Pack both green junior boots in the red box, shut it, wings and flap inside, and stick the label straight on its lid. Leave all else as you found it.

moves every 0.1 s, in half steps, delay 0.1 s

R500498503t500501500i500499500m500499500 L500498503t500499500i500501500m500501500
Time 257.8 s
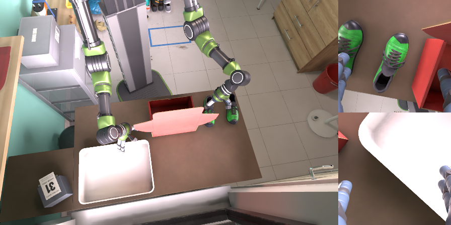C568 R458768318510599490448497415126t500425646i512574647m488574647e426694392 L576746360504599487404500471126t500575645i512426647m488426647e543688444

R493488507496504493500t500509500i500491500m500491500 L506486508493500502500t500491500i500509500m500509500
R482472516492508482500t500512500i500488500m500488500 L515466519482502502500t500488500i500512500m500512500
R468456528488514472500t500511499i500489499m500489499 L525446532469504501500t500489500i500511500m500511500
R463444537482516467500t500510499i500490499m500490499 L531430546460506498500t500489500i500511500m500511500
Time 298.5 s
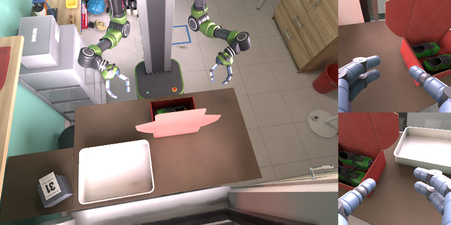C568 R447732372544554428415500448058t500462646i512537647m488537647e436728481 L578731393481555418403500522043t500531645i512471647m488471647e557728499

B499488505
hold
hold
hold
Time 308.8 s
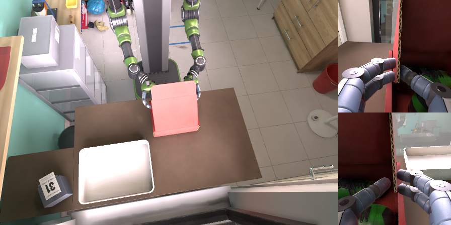C568 R487758366519515403402496481013t500483644i512514646m488513644e433728496 L548757376513515402401503487000t500510643i512496644m488495644e542728515

Ri500504501m500506502
Rm500502501
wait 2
R491494524t500504500i500495500m500495500
R482488546
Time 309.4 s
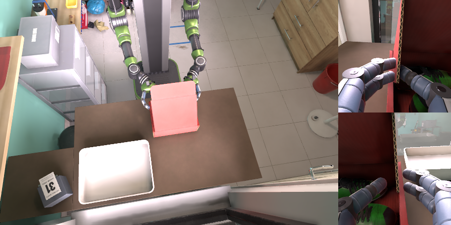C568 R487758366519515403402496481024t500479645i512520647m488520647e433728496 L548757376513515402401503487000t500510643i512496644m488495644e543728515

R471482563503500500500t500504500i500495500m500495500
R462474563510498501500t500504500i500494500m500495500
R453460544523498502500t500504500i500495500m500495500
R444448519534496505500t500504501i500494500m500495500
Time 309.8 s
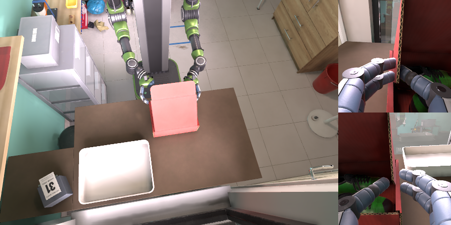C568 R483755374519517403402497480014t500484645i512515647m488515647e430727505 L547757376513515402401503487000t500510643i512496644m488495644e542728515

R440442496541496506500t500504501i500494500m500495500 Li500523488m500507498
R440440485546496507500t500505500i500494500m500495500
R448432482547496508500t500506500i500494500m500494500
R460418482547496511500t500503499i500497499m500498499
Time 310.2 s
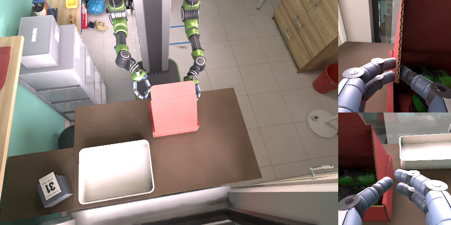C568 R474747376521538410403499477002t500489646i512508647m488509647e432727507 L547757376513515402401503487000t500510643i512496644m488495645e543728515

R481400485546494513500t500511495i500491496m500492496
R504384487543492513500t500519489i500485492m500485492
R527374492539490511500t500524486i500481490m500481491
R545370496534490510500t500516491i500486493m500487494
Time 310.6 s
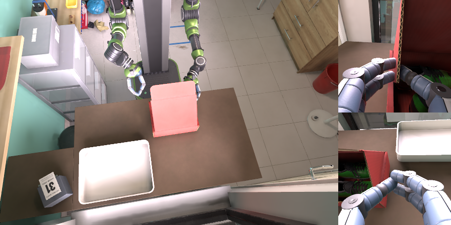C568 R470732373521562424404499473000t500497643i512502645m488503645e435729491 L547757376513515402401503487000t500510643i512496644m488495645e543728515

R566380496533488509500t500509496i500492496m500493497
R586398496530484509500t500502499i500498499m500498499
R607432496524482509500t500497501i500501501m500502501 Li500523487
R623464495520480508500
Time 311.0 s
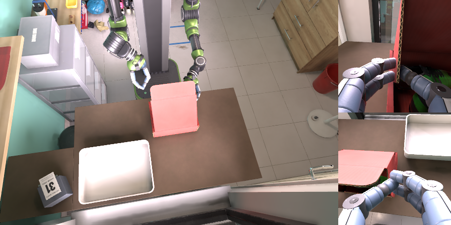C568 R479712373521576439406500466000t500497643i512502645m488503645e439725465 L547757376513516402401503487000t500510643i512496644m488495645e542728515

R633488496516480507500i500501500
R637500494513478507500
R637506494511478505500
R634508494511480505500
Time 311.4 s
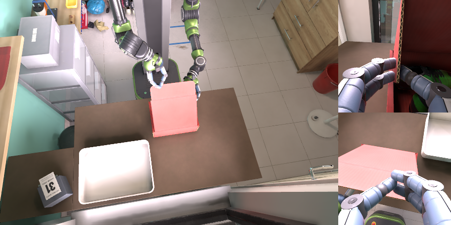C568 R501708371524583450410499456000t500495644i512503646m488504646e449719451 L547757376513516402401503487000t500510643i512496644m488495645e542728515

R627512499510480504500i500499500
R615518506510482504500
R579526521
R542534534503492500500
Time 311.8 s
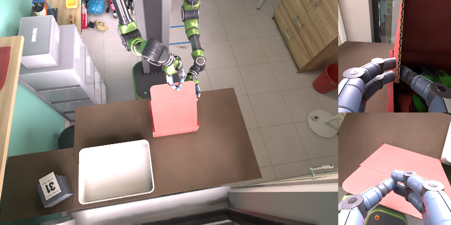C568 R523711371526587459416499445000t500495644i512503646m488504646e460713445 L547757376513516402401503487000t500510643i512496644m488495645e542728515

R511538543496496496500
R496540545490496490500
R489540541483498486500
R488542536477498484500
